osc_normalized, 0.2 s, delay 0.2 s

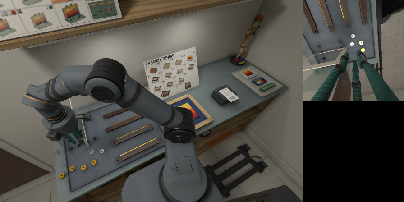R 414 312 198, 1 0 -100, -86 -51 -1, 30. Base. Head -26 50. Camera 9 136 826, 58 -28 -77, -43 -90 0

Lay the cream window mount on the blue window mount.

[0.242, 0.005, 0.001, 0.000, 0.000, 0.000, 0.53, 0.000, 0.000, 0.000, 0.000, 0.000]
